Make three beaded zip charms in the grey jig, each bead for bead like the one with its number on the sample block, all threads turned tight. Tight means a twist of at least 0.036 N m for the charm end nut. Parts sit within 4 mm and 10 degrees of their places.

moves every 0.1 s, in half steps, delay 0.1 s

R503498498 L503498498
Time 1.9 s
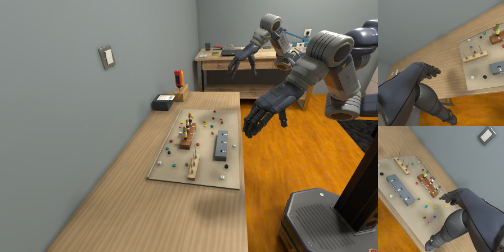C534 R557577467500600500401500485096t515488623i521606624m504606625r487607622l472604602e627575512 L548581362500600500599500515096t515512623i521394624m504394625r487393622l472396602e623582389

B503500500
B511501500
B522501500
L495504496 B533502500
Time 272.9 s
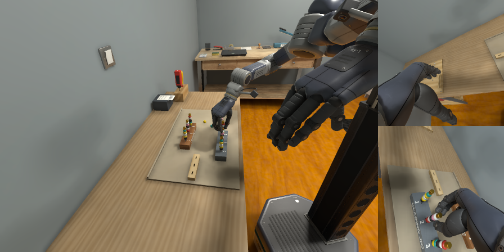C534 R527622424501600501422501438017t514531624i523562626m506563626r490540566l479539560e601575497 L545551315500600500599500516096t515512623i521394624m504394625r487393622l472396602e579526385

R497496500498418501500
R497496500498414501500
R499496498498408501500
R499496496498402501500
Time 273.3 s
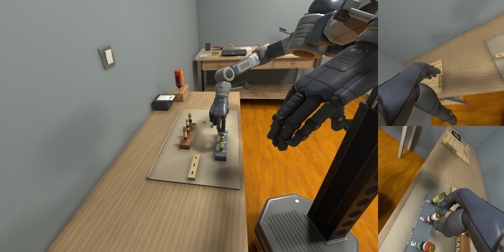C534 R526622425501600500475501403017t514531624i523562626m506563626r490540566l479539560e590563500 L545551315500600500599500516096t515512623i521394624m504394625r487393622l472396602e579526385

R499496496498398501500
R499498496498398501500e410480447
R502498496501398502500
R502498496501396502500e415472431
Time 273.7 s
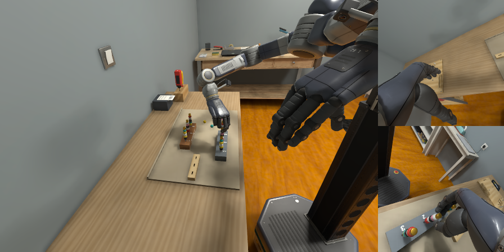C534 R526622424500600499550499413017t514531624i523562626m506563626r490540566l479539560e573561491 L545551315500600500599500516096t515512623i521394624m504394625r487393622l472396602e579526385

R502498496500396500500
R502500499500398500500e434470427
R503500498501398502500
R502498496501402502500t501505500i500493500m500494500e457474437
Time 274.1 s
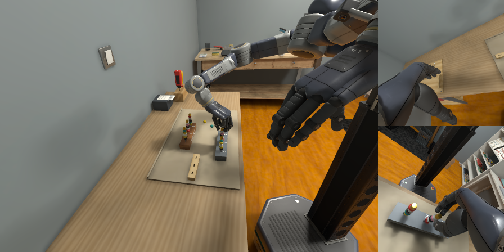C534 R526622424500600500597500474017t514531624i523562626m506563626r490540566l479539560e557555475 L545551314500600500599500516096t515512623i521394624m504394625r487393622l472396602e579526385

R503498498500414500500
R502498499500444500500t500505500i500493499m500494500
R502500499500498500500t500505500i500493499m500494500
R503500500500550500500t500500499i500498499m500494499e512508521
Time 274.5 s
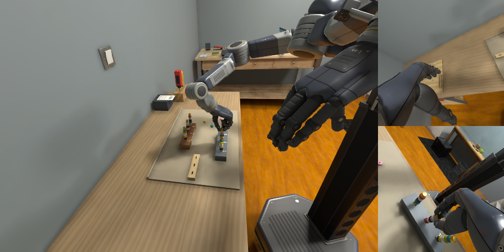C534 R526622423500600500597500526007t515534625i524556626m506557626r490540566l479539560e550551465 L545551314500600500599500516096t515512623i521394624m504394625r487393622l472396602e579526385

R502500503500586500500t501505499i499497499m500498499
R502500503500604500500t502510496i499496498m500498497r500500498l500501498e542526561
R503498500500608500500t502513496r500500497l501500497
R503496500500608500500t502512496i499495498m500496498l501501497e567530572
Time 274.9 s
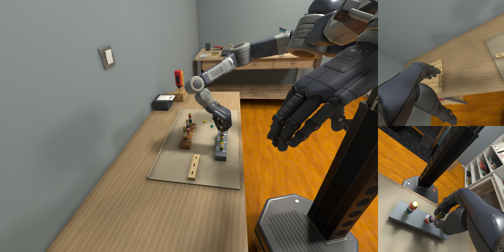C534 R526622424500600500592500460005t515536624i524555626m506556625r490540565l478539559e556554474 L545551314500600500599500516096t515512623i521394624m504394625r487393622l472396602e579526385

R504498499500608500500i498494498m499495498r500500497l501501497e577526572
R504498499500608500500m499494498r500500497
R504498499500610500500l500500498e592524562
R504498499500608500500m500495498r500500497l500500498
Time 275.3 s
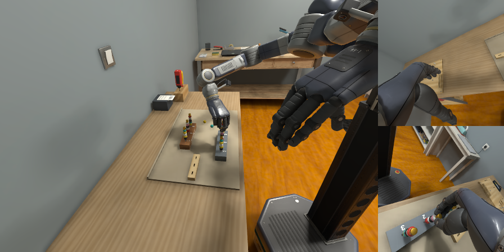C534 R526622424500600500542500409004t514537624i524555626m506556625r490540561l479540555e573561490 L545551315500600500599500516096t515512623i521394624m504394625r487393622l472396602e579526385

R504498499500600500500
R504498499500594500500r500501497l500501498
R505500496500590500500e566536506
R504498495500588500500e566570482
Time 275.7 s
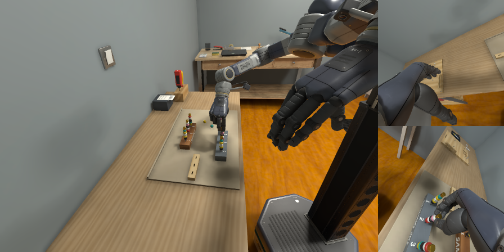C534 R527622425500600500459500409004t514536624i524555626m506555625r490541558l479541553e591564500 L545551315500600500599500516096t515512623i521394624m504394625r487393622l472396602e579526385

R502498496500590500500r500501498l500501498
R502498499502594499500e539578452
R502498499502596499500
R500498500502604499500r499501499
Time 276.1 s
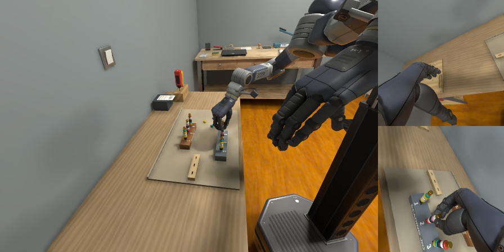C534 R527622424501600499414500448004t514536624i524555626m506555625r490542556l478542551e603580493 L545551315500600500599500516096t515512623i521394624m504394625r487393622l472396602e579526385

R502500499502608499500
R503500498502604499500
R503502498503600498500e449538409
R503504498503594498500
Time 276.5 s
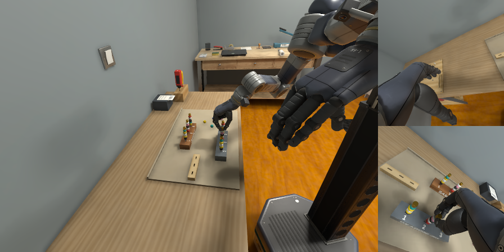C534 R527621423500600498406501533004t514536624i524555626m506555625r490542556l478542551e603597472 L545551314500600500599500516096t515512623i521394624m504394625r487393622l472396602e579526385

R503502498503584498500t502508498i499495498m500497498
R503502498503556498500t501503499i500498499m500499499
R503500498502528499500t500499500i500501500m500501500
Rt500498500i500503500m500502500
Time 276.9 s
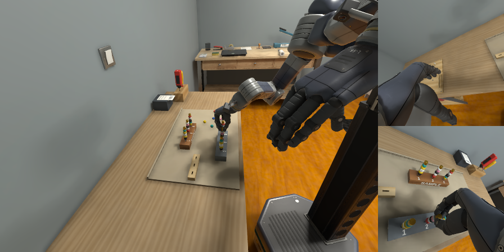C534 R526622423500600499434500575004t514536624i524555626m506556625r490542556l478542551e592599459 L545551314500600500599500516096t515512623i521394624m504394625r487393622l472396602e579526385

Rt500497500i500504500m500503500
Rt500496500i500504500m500504500
Rt501496500i500506500m500505500r500500503l500498504
Rt501499500i500504500r500499504l500499503
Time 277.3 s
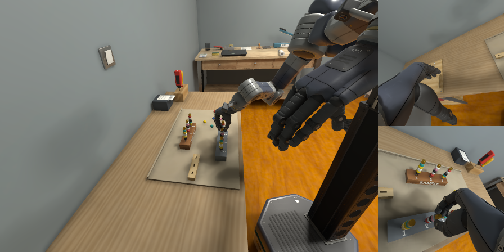C534 R527622423500600499437501578013t514532624i524560626m506560625r490542556l478542551e591599458 L545551314500600500599500516096t515512623i521394624m504394625r487393622l472396602e579526385

Rr500498507l501498506
R503498500501492502500r500499504e500496510
R503498500503478500500r500500504l500500503
R504500502503454500500r500500502l500500502
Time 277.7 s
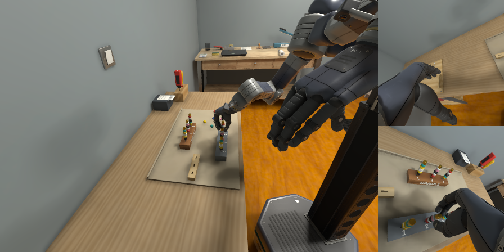C534 R527622423500600500435500576016t515531624i524563626m506563625r490541562l478539556e591599459 L545551314500600500599500516096t515512623i521394624m504394625r487393622l472396602e579526385

R506500501500428500500t500499500r500500502
R504498499500412500500r500500502e581508533
R503496500501406502500r500500502l501500501
R501498502500402500500e537464582
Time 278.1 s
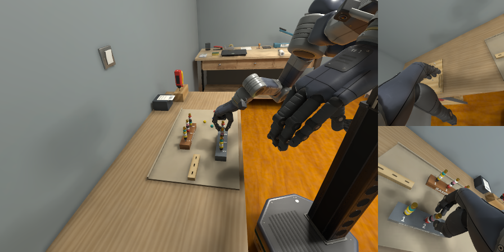C534 R527622423500600501404500527017t515531624i524563626m506563625r490541565l478539558e604600466 L545551314500600500599500516096t515512623i521394624m504394625r487393622l472396602e579526385

R500500503500400500500r500499501
R502500503500398500500
R502500503499400498500
R500498503499402498500
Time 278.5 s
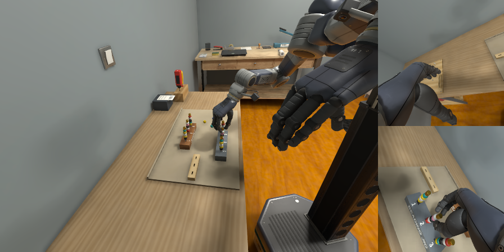C534 R527622424500600501412500452017t515531624i524563626m506563625r490540566l479539559e607589485 L545551315500600500599500516096t515512623i521394624m504394625r487393622l472396602e579526385

R498496501500406500500
R497494500500410500500e434436528
R497496500500406500500
R497496500498400501500
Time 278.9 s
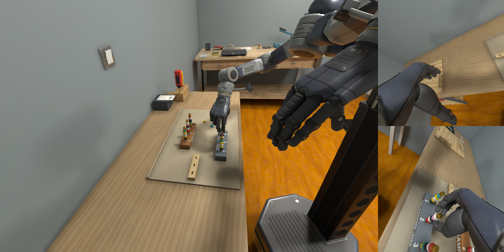C534 R527622425500600502465502406017t515531624i524563626m506563625r490540566l479539559e596572497 L545551315500600500599500516096t515512623i521394624m504394625r487393622l472396602e579526385

R499496496497396500500
R499496496500396500500e403468459
R499498496500398500500
R500498497500398500500e409464440
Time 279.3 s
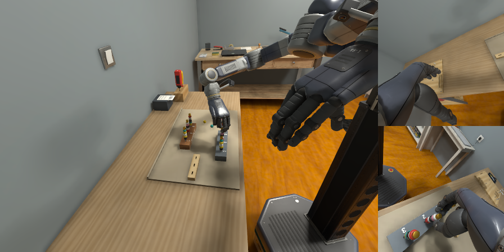C534 R526622424499600501541501409017t515531624i524563626m506563625r490540566l479539559e577566491 L545551315500600500599500516096t515512623i521394624m504394625r487393622l472396602e579526385

R502498496500396500500
R502498496501396502500
R502500496503398500500e437466430
R503500498502400499500t500502500i500497500m500498500
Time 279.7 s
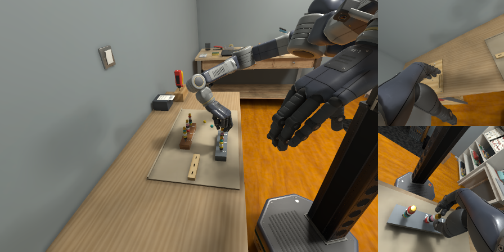C534 R526622424499600500594501465017t515531624i524563626m506563625r490540566l479539559e560559477 L545551314500600500599500516096t515512623i521394624m504394625r487393622l472396602e579526385

R503498498500408500500t500504500i500494500m500496500e458466446
R503498498500422500500t500504500m500496500e468460459
R502498499500470500500t500504500i500494499m500495500
R502498499500526500500t500504500i500494499m500495500e502498506
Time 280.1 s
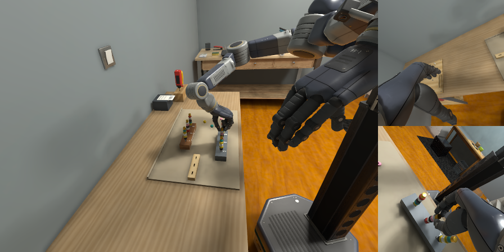C534 R526622423499600500597500524010t515534624i524558626m506560625r490540566l479539559e550551466 L545551314500600500599500516096t515512623i521394624m504394625r487393622l472396602e579526385

R504500502500570500500t500502500i500494500m500495500
R502500503501598502500i499500500m500500499e534522554
R502500503498608501500t501507498i499499499m500499499r500500499
R503500500498608501500t502511496i498497498m500497498r500500497l500500497
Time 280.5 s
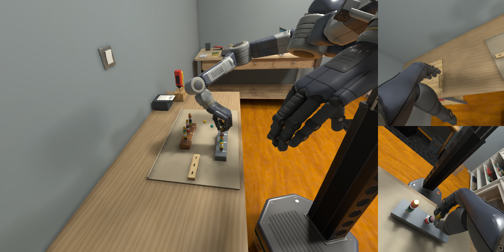C534 R526622424499600501595501470006t514534625i524555626m506557625r490540566l479539559e554553473 L545551314500600500599500516096t515512623i521394624m504394625r487393622l472396602e579526385

R503498500498608501500t502512496i499496498m500495498
R503496500500608500500i499494498m500493497r500500497l501500497
R504496499500608500500r500500497l501501498e588530560
R504498499498608501500l501501498
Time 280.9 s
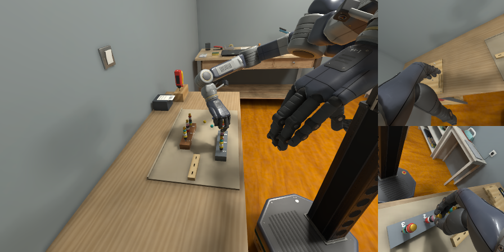C534 R526622424500600501551501414004t515537624i524555625m507557625r490540563l479539556e571561488 L545551315500600500599500516096t515512623i521394624m504394625r487393622l472396602e579526385

R504498499498606501500r500500497l500500498e589518544
R506498498500602500500l500500498
R506500498500596500500r500501497l500500498e576546506
R504500495500594500500e573570484
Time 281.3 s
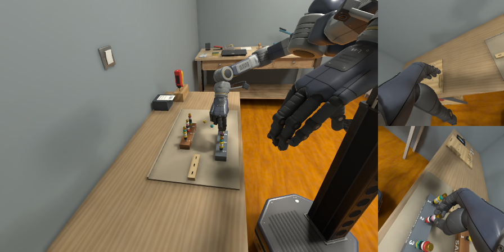C534 R527622425500600501465501406004t515537624i524554625m507557625r490540560l479540553e590565499 L545551315500600500599500516096t515512623i521394624m504394625r487393622l472396602e579526385

R502498496500594500500r500501498l500501498
R503498498501594502500
R502498499501598502500r500501499
R499498498501604502500
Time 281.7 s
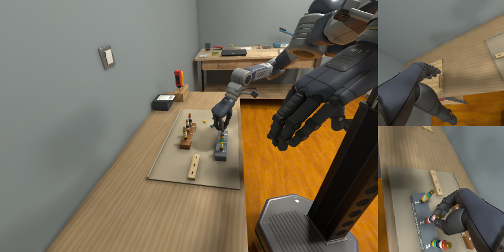C534 R527622424500600500412500452004t515537624i524554625m507557625r490541557l478541551e604580493 L545551314500600500599500516096t515512623i521394624m504394625r487393622l472396602e579526385

R500500497500608500500
R503500498500604500500t502510497r499501499l500501500
R504502499502598499500
R504504499503594498500e441522422
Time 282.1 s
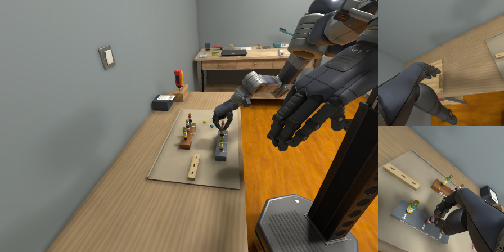C534 R527621423499600499402499520004t515537624i524554625m507557625r490542557l478541551e605597472 L545551314500600500599500516096t515512623i521394624m504394625r487393622l472396602e579526385

R503504498503588498500t502509497i498496498m499495497r500501499
R503502498502566499500t501504499i499498499m500498499
R503500498502536499500t500499500i500501500m500501500r500499500
R503498500502514499500t500498500i501502500m500502500r500499500
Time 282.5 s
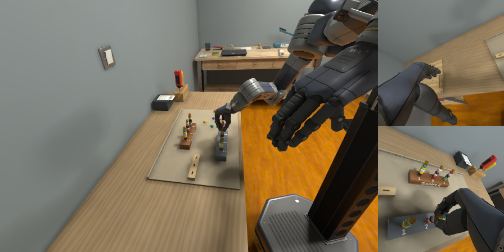C534 R527622423499600500435499576005t515536624i524555625m507557625r490543556l478542551e594600458 L545551314500600500599500516096t515512623i521394624m504394625r487393622l472396602e579526385

Rt500497500i500503500m500503500
Rt500497500i500504500m500504500
Rt500497500
Rt500499500i500504500m500503500r500499502l500499501
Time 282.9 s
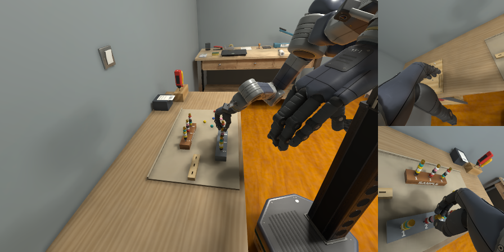C534 R527622423499600501437499578012t515532624i524559625m507561625r490542556l478542551e592600457 L545551314500600500599500516096t515512623i521394624m504394625r487393622l472396602e579526385

Rt500499500i500503500r500499506l501498505
Rr500499505l501497505
R503500498500496500500l501498505
R504500499500482500500r500500502l500500503
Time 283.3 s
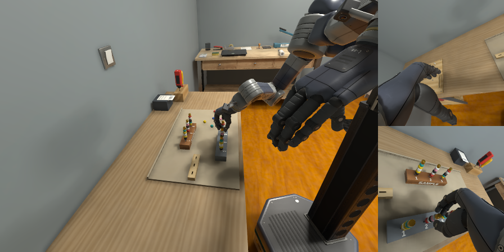C534 R527622423500600501437499578016t515531624i524562625m507563625r490541561l478540555e592600457 L545551314500600500599500516096t515512623i521394624m504394625r487393622l472396602e579526385

R503500500498466501500r500500502l500500503e531504519
R503500500500442500500r500500502
R506500501500422500500r500500502e579512520
R503498500501414502500r500500502
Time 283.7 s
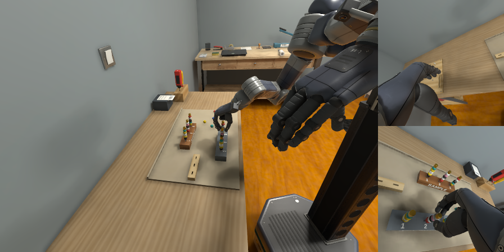C534 R527622423500600500414500551016t515531624i524562625m507563625r490540564l478539559e599601461 L545551314500600500599500516096t515512623i521394624m504394625r487393622l472396602e579526385

R501496502501412502500r500500502
R501498502501410502500e524464584
R501500502500404500500
R502500503502398499500
